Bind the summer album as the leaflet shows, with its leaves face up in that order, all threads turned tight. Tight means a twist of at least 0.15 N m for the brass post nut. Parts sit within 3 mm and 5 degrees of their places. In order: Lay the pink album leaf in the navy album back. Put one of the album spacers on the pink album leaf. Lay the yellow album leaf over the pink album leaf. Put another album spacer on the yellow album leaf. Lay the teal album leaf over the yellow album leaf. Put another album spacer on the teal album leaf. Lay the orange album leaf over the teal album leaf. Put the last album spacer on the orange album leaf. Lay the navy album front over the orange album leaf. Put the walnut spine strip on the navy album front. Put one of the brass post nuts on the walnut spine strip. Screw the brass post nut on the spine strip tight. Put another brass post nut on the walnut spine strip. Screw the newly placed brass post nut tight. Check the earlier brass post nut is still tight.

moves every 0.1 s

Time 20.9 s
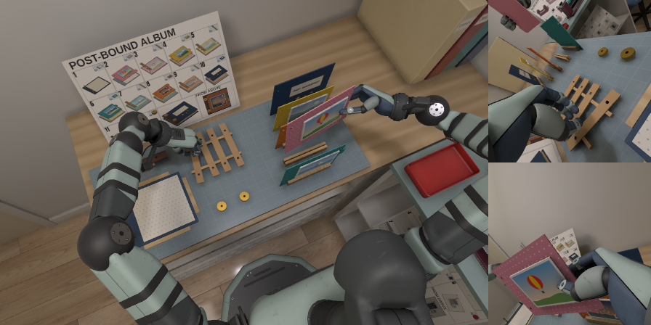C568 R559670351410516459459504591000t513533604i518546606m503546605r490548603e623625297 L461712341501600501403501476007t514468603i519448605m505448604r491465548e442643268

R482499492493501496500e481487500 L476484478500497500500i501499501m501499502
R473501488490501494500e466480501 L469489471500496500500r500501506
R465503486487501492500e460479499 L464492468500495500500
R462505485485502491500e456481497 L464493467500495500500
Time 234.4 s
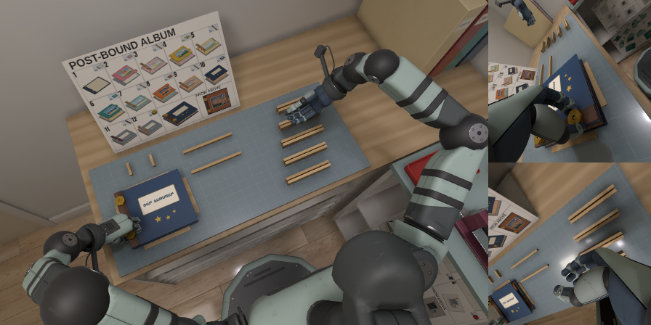C568 R532690360413528460519595525018t513524604i517554605m503554605r489555602e616653326 L425721286500600500422500438017t513476604i520445606m506446605r491466550e442626247

L501499499500553500500t501482494i498511496m499507497r500499498
L501499499500553499500
L501499499500554500500t501483494r500499499
L501499499500554500500r500499499e507515527
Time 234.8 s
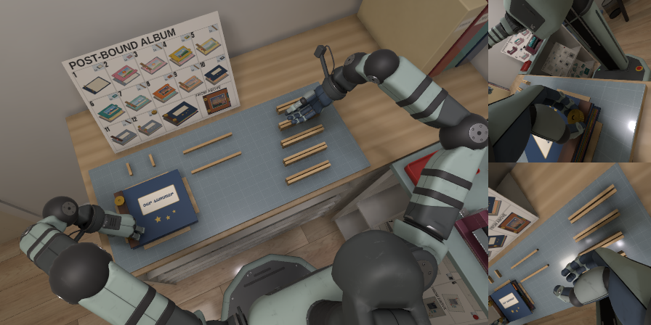C568 R531690360413528460519595525018t513524604i517554605m503554605r489555602e616653326 L426721286500600500401500516017t514475604i520445605m504446605r491465548e439636258

L501499500500553500500t500482494i498512497m501508497
L501499499500543500500i498512496e524505527
L501498499500522500500t497482494i498513496
hold
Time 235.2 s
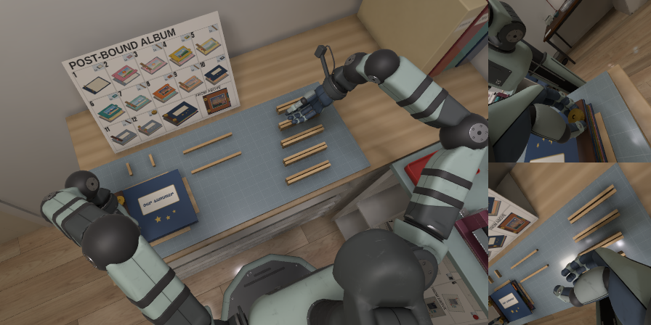C568 R532690360413528460519595525018t513524604i517554605m503554605r489555602e616653326 L426721286500600500428500569017t516475604i520445606m505446605r491464547e447638268

L500499498500500500500
hold
Lt496483494i498512496m500507497
Lt497490497i499506498m500504498
Lt500499500i500501500m500501500
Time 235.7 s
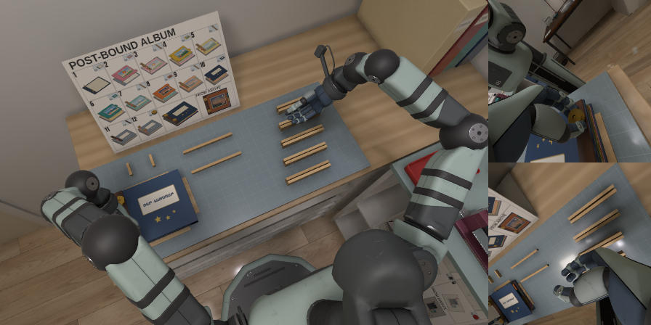C568 R532690360413528460519595525018t513524604i517554605m503554605r489555602e616653326 L426721286500600500428500569017t516475604i521445605m505446605r491464547e447638268

L500499498500499500500t500501500i500499500m500499500
L500499498500496500500
L500499498500486501500t500501500i500499500m500499500
L500500498500469501500m500499500
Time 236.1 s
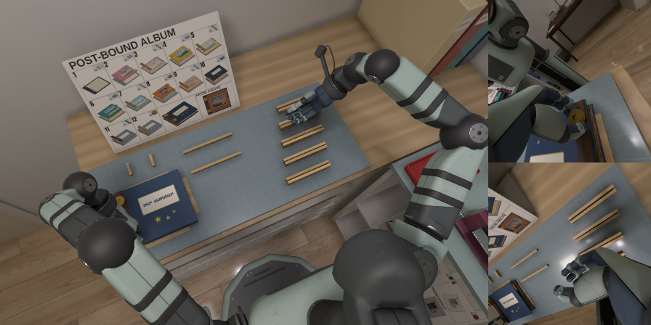C568 R532690360413528460519595525018t513524604i517554605m503554605r489555602e616653326 L426721286500600500421500561021t516477604i521443606m504444605r491464547e445637265

L500500498500457500500t500504500i499496500m500496500
L500500498501452500500t498506500i499495500m501494500r500501504
L500499498501460500500t497506500
L501499499500480500500t498503500r500501504
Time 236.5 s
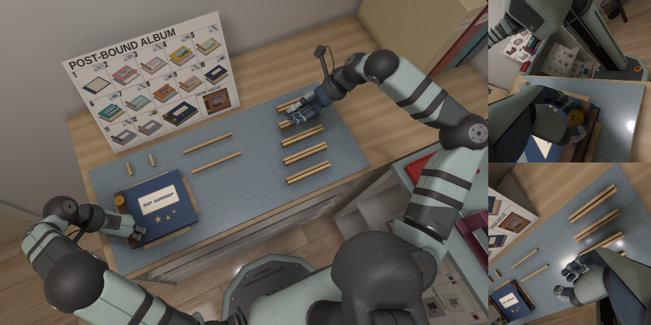C568 R531689360413528460519595525018t513524604i517554605m503554605r489555602e616653326 L425721285500600500400500500031t514482605i520438606m505439605r491465550e438633252

Lt498501500r500501504
Li500500499r500501504
hold
Lt500496500i500505500m500503500r500500502
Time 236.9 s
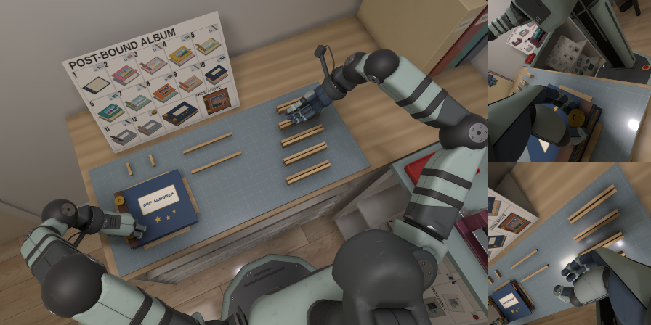C568 R532690360413528460519595525018t513524604i517554605m503554605r489555602e616653326 L426721286500600500400500496033t513484605i520438605m505438605r491466554e438632251

Lt500494500i500508500m500505500
Li500510500m500505500
Lt500495500i500505500m500505500
Lt500495500i499500500m500505500
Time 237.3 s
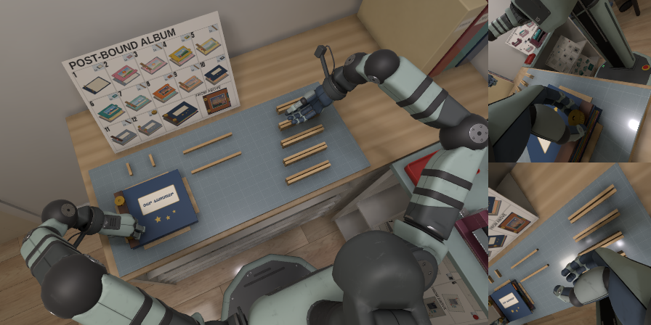C568 R532690360413528460519595525018t513524604i517554605m503554605r489555602e616653326 L426721286500600500400500496022t513478605i520445606m505443605r491466555e438632251

Lt500497499i499503499m500502499
L500500500501502500500t501485495i498510497m499507497r500500498
L500500500501504500500t502477491i498514495m499510495
L500499500500508500500t502476491i498514495m499511495r500500497
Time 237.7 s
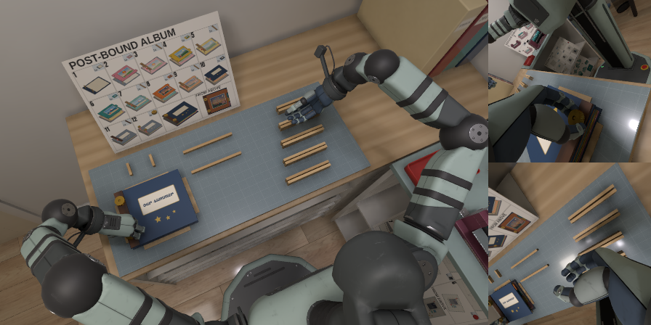C568 R532690360413528460519595525018t513524604i517554605m503554605r489555602e616653326 L426721286500600500400500499018t513476604i520446605m505445605r491466554e438633252

L500499500500513500500t502475490i498516495m500512495
L501499500500517500500t502472488i498517494m500514494r500500498
L501499500500519500500t501471487i497518494r500500498
L501499500500520500500i497517493r500500498
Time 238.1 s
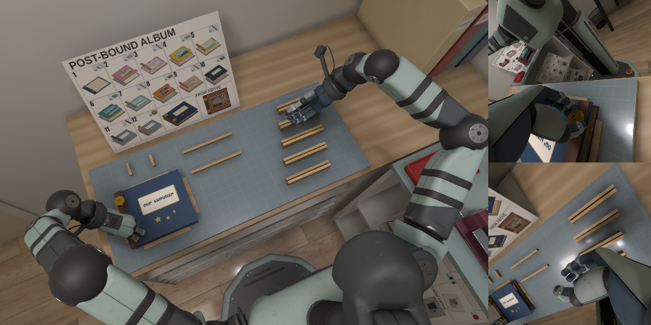C568 R532690360413528460519595525018t513524604i517554605m503554605r489555602e616653326 L426721286500600500403500523016t516475604i521446605m505447604r491466551e439635256

L500499499500520500500t498473488m500511495r500500498
L500499499500520500500t496475489i498517493r500499498
L501499499500520500500t494477490i498516494m500509496r500499498
L501499499501521500500t493478491i497515494r500499498
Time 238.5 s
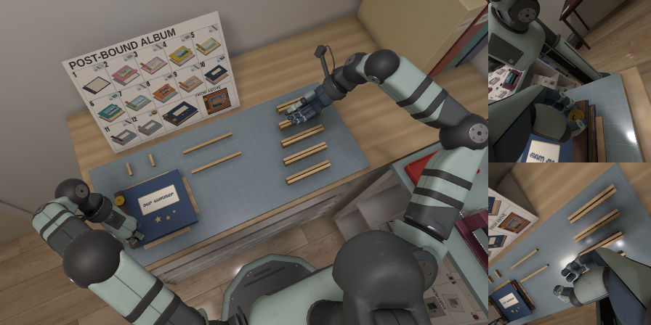C568 R532690360413528460519595525018t513524604i517554605m503554605r489555602e616653326 L426721286500600500412501547015t519474604i521446605m505447604r491465549e442637262

L500499500501521500500t491479491i497514495m500507497
L501499500500517500500t490480492r500499499
Lm501509496r500499499
Lt489479491i498514495m501511495
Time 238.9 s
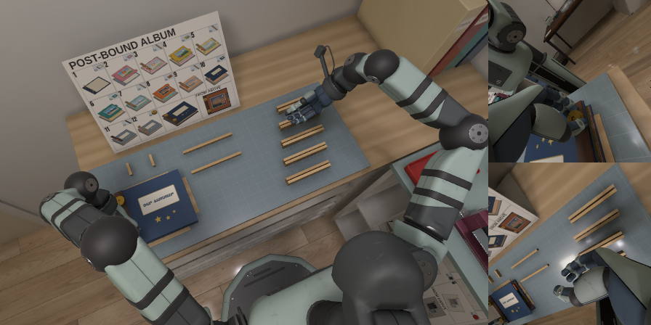C568 R531690360413528460519595525018t513524604i517554605m503554605r489555602e616653326 L426721285501600500427501568014t520473603i520447605m504446604r491464547e447638268

Lt488479491
hold
Lt493488496i499507498m501506498
Lt499499500i499500500m500501500
L501499501501499501500t500501500i499499500m500499500
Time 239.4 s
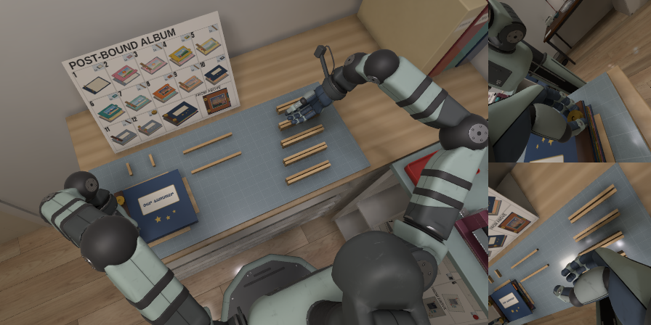C568 R531690360413528460519595525018t513524604i517554605m503554605r489555602e616653326 L426721286501600500427501568015t520474604i521447605m504446605r491464547e447638268

L501499501501497501500i499499500
L501499500500487500500t499501500m500499500
L500500499500469500500t499501500i500500499m500499500
L500500498500456500500t499504500i500498499m500496500
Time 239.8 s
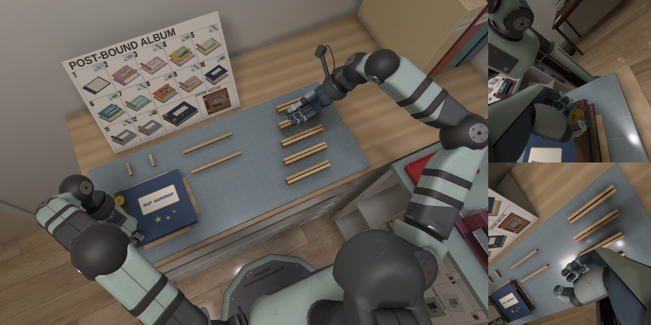C568 R532690360413528460519595525018t513524604i517554605m503554605r489555602e616653326 L426721286500600500413500549020t521476604i521443606m503444605r491464547e442637262

L500499498500451500500t495507500i499495499m501494500r500501504
L501499498500460500500t494506500
L501500499500480500500r500501504
Lt496502501i500499501r500501504
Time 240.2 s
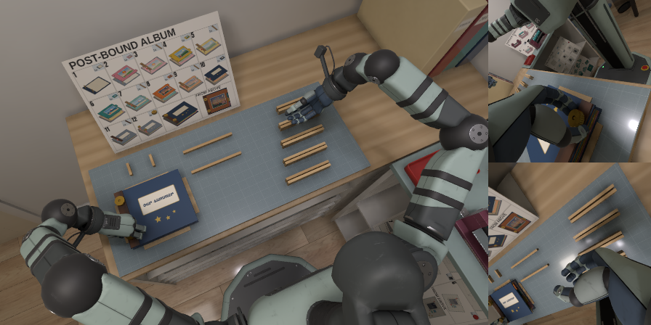C568 R532689360413528460519595525018t513524604i517554605m503554605r489555602e616653326 L426721286500600500400500496031t515482604i520438605m504439605r491465551e438633252

Lm501500501r500501504
Lr500501504
L500499498t499497500i500502500m501502500
Lt499494500i500506500m500506500
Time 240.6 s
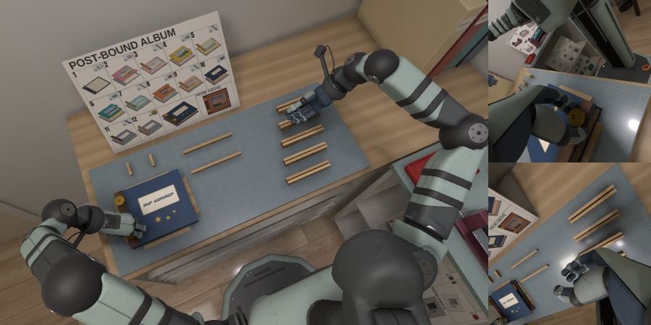C568 R532690360413528460519595525018t513524604i517554605m503554605r489555602e616653326 L425721286500600500400500496032t513483605i520438606m505439606r491466555e438633251

Li500506500
Lt500495500i500506500m500505500
Lt500495500i500502500m500506500
Lt500495500m500500499
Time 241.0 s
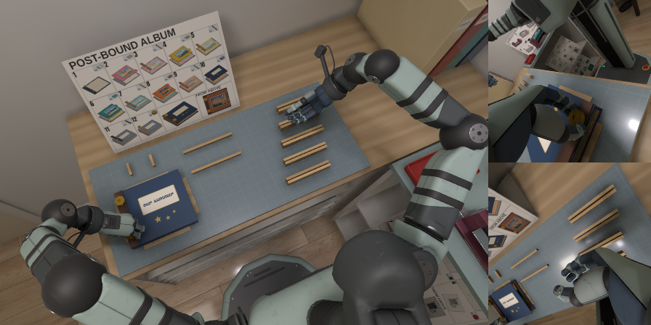C568 R532690360413528460519595525018t513524604i517554605m503554605r489555602e616653326 L426721286500600500400500496021t512477605i520443606m505444606r491466556e438633251

L500500499501501500500t501490497i499508498m500505498r500500499
L500500499501504500500t502479492i498514496m500511495r500500497
L501499499500508500500t503476490i498515495m499513495
L501499499500513500500t502476490i498516495m499513495
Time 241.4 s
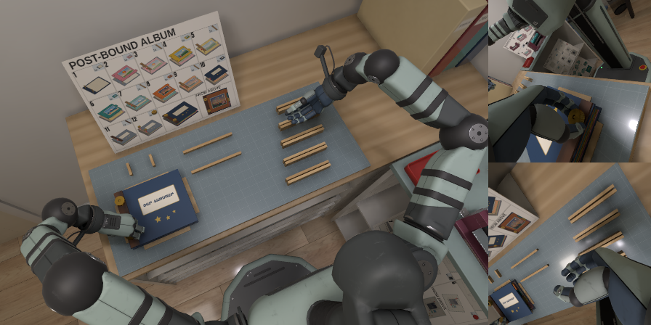C568 R532690360413528460519595525018t513524604i517554605m503554605r489555602e616653326 L425721286500600500400500501018t513475604i520444606m505445605r491466554e438633252

L501499499500517500500t502474489i498516494m500513494r500500498
L501499499500519500500t501473488i497517494r500500498
L501499498500520500500t499474489r500500498
L501499498500521500500t497475490i497515495m500511495r500500498
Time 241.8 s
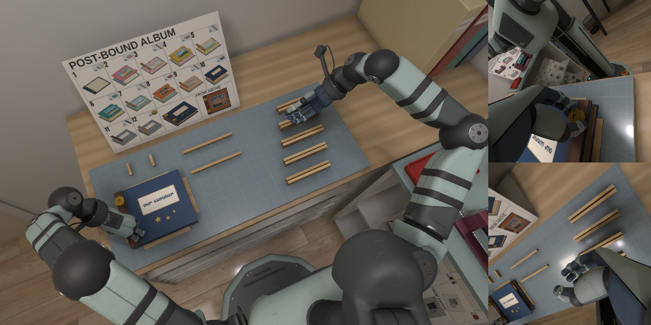C568 R532690360413528460519595525018t513524604i517554605m503554605r489555602e616653326 L426721286500600500405500530016t517475604i520445605m505447605r491466551e440636258

L500499499500520500500t496476490r500500498
L500500499500520500500t495478491i499513496m499510496r500499498
L501499499500520500500t493479492m500509497r500499498
L501499499500520500500t492480492i499513496
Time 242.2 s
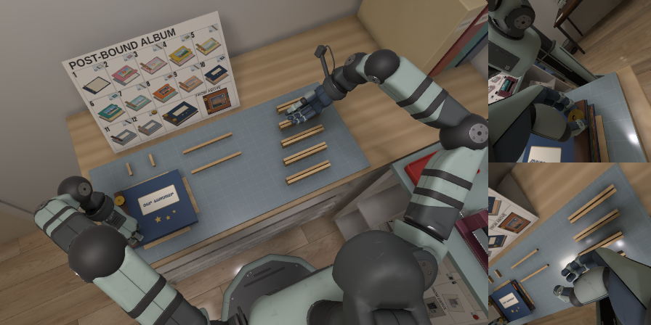C568 R532690360413528460519595525018t513524604i517554605m503554605r489555602e616653326 L426721286500600500416500554016t519475604i520445606m504447605r491466549e444637264

L500500499500517500500t490480492r500499499
Lt489481493i498511497r500499499
Lt488482493i498509497m500509496
Lt487483493r500499499
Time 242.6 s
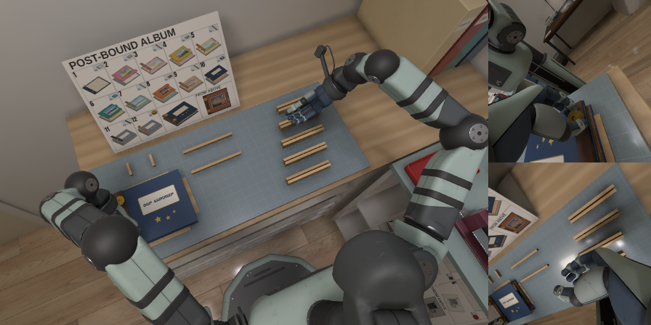C568 R532690360413528460519595525018t513524604i517554605m503554605r489555602e616653326 L426721285501600499427501569015t519474604i520447605m504446605r491464547e447638268

hold
Lt494491497i499505498m501505498
L502499501t500499500i500501500m501501500r500501500
Lt501501500i500499500m501500500
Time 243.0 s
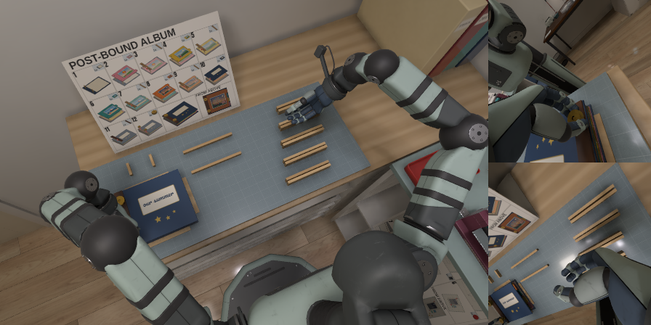C568 R532690360413528460519595525018t513524604i517554605m503554605r489555602e616653326 L426721286501600499427501569017t520475604i521446605m504445605r491464547e447638268

Lm500499500
Lt499501500i499500500m500499500
Li499500500m500499500
Lt499504500i499497500m500496500
Lt496509500i499492499m500491499r500501504
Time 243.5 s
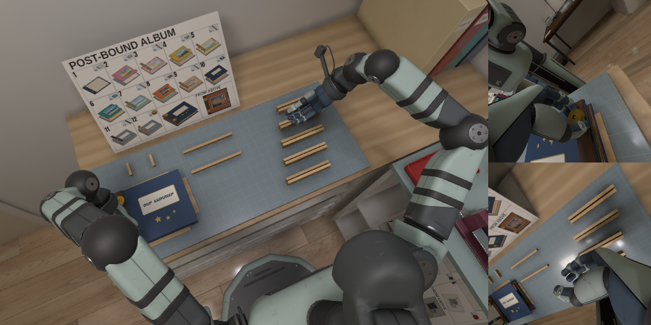C568 R532690360413528460519595525018t513524604i517554605m503554605r489555602e616653326 L426721286500600500428501569024t520478604i520442606m504442606r491465547e447638268

Lt494509500i499491499m501491500
Lt494506500i499494499m501495500r500501505
Li500499500m501499500r500501505
hold
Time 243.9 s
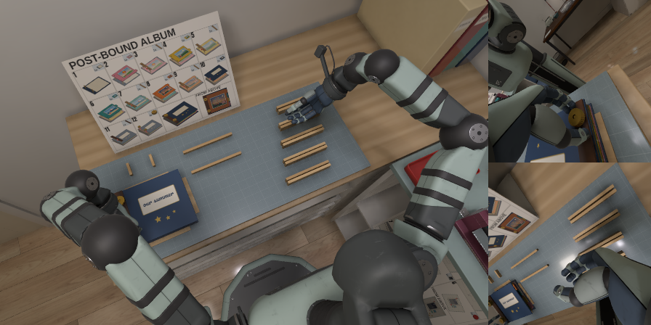C568 R532690360413528460519595525018t513524604i517554605m503554605r489555602e616653326 L426721286500600500427501569038t514486604i520435605m505435605r491466553e447638268

Lt499500500r500500503
hold
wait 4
L500498498
L500494498
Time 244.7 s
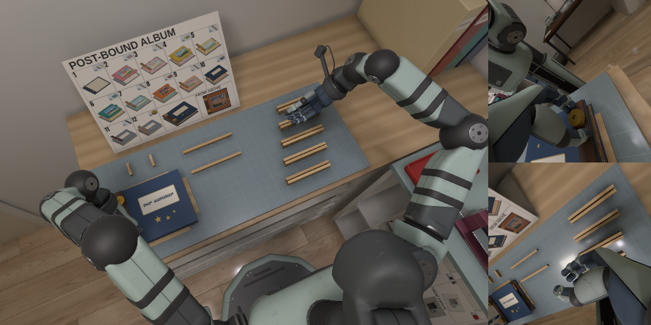C568 R532690360413528460519595525018t513524604i517554605m503554605r489555602e616653326 L426721286500600500427501569037t513486604i520436605m505435605r491466555e447638268

L499489501501498500500
L497486508500492500500
L493488516500483501500
L488493523500474501500
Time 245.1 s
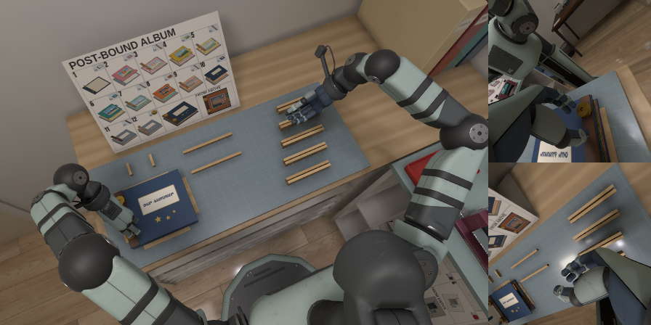C568 R532690360413528460519595525018t513524604i517554605m503554605r489555602e616653326 L423716292499600500416500554037t513486604i520436605m505435605r491466555e440638260

L486497528500469500500
L486499530501468499500
L488500529501469500500
L490503525500473501500
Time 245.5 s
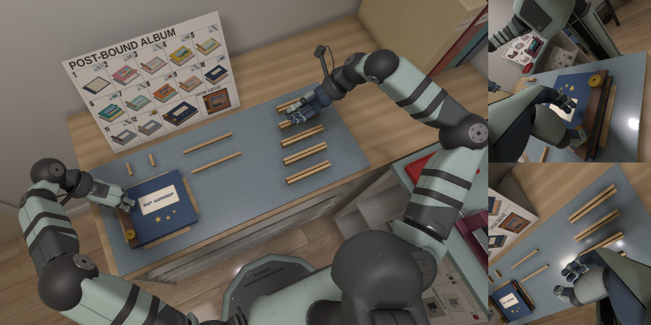C568 R531690360413528460519595525018t513524604i517554605m503554605r489555602e616653326 L417715304500600500400500509037t513486604i520436605m505436605r491466555e429646253

L493507518500481501500
L497511509501490500500
L499512503
L500509499
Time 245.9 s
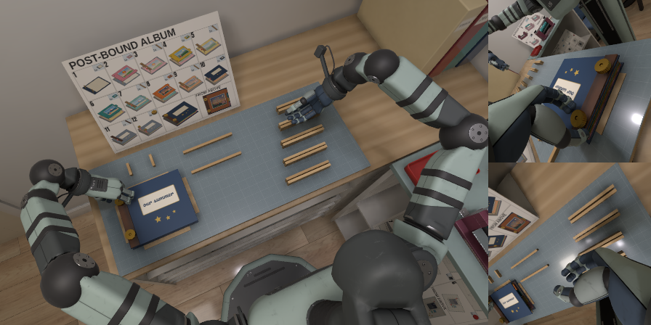C568 R532690360413528460519595525018t513524604i517554605m503554605r489555602e616653326 L415720308500600500400500496037t513486604i520436605m505436605r491466555e427651254

L501505499
hold
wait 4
L501499498
hold
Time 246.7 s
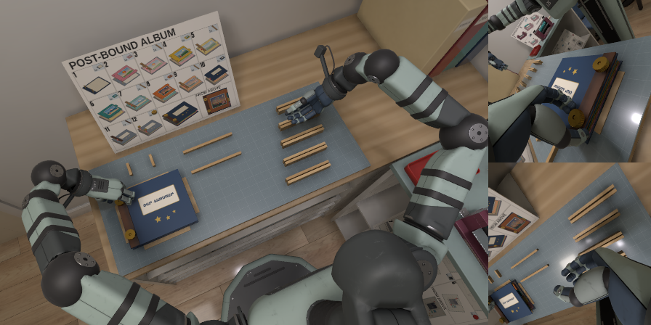C568 R532690360413528460519595525018t513524604i517554605m503554605r489555602e616653326 L415721308500600500400500496037t513486604i520436605m505436605r491466555e427651254

hold
L501500499t500499500i500501500m500501500
Lt500495500i500505500m500505500
Lt500492500i500508500m500508500
Lt500489500i500510500m500510500
Lt500497500i500502500m500501500
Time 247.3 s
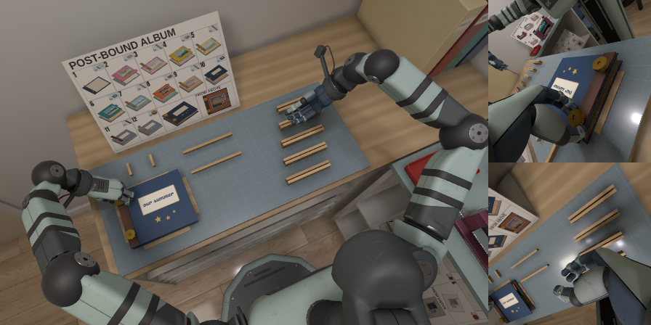C568 R532690360413528460519595525018t513524604i517554605m503554605r489555602e616653326 L415721308500600500400500496023t513479604i520443605m505443605r491466555e427651254

L501499498500501500500t501487497i499506499m500506498r500500499
L501499499500503500500t502478492i498511496m500510495r500500497
L501500499500506500500t503474489i498514495m499513494
L501499499500511500500t502475489
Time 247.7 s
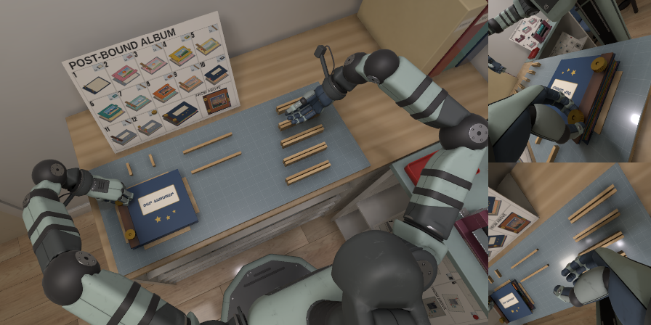C568 R531690360413528460519595525018t513524604i517554605m503554605r489555602e616653326 L415721308500600500400500501017t514475604i520445605m505445604r491466553e427652255

L501499499500516500500t502473488i498515495m499514495r500500498
L502499499500519500500r500500498
L502499499501520500500t500472487i498517494m500514494r500500498
L501499499501520500500t498472487r500500498
